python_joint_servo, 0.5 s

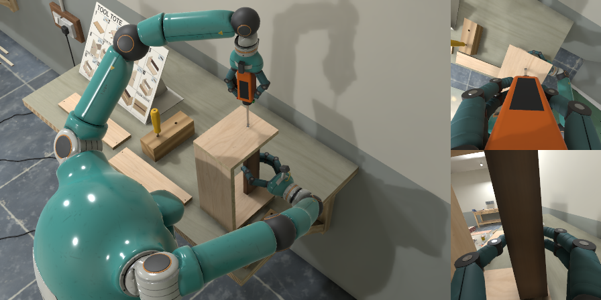R joints 90 23 -123 51 50 75 141, 495 94 151, -23 97 3, 97 24 -8, 53, tips 0 -37 146, 12 33 145, -12 34 146. L joints 145 42 -117 61 -36 97 -17, 476 100 468, 2 -1 -100, 59 -81 2, 35, tips 0 26 144, 12 -26 146, -12 -26 145. Torso joints 487. Base. Camera -169 -907 1605, 32 57 -76, 85 -52 -3
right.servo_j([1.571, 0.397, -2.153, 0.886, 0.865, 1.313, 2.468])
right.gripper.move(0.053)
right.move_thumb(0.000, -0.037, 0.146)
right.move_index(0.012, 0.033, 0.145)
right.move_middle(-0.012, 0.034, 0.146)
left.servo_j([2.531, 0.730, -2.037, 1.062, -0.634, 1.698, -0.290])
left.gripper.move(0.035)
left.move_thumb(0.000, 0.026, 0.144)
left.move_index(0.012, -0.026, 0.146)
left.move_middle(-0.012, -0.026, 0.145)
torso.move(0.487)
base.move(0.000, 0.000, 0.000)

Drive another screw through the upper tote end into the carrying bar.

right.servo_j([1.580, 0.403, -2.151, 0.895, 0.865, 1.314, 2.466])
right.gripper.move(0.038)
right.move_thumb(0.000, 0.002, 0.133)
right.move_index(0.012, 0.001, 0.134)
right.move_middle(-0.012, 0.003, 0.136)
left.servo_j([2.520, 0.739, -2.042, 1.109, -0.638, 1.667, -0.285])
left.gripper.move(0.020)
left.move_thumb(0.000, -0.011, 0.127)
left.move_index(0.012, 0.003, 0.136)
left.move_middle(-0.012, 0.003, 0.135)
torso.move(0.486)
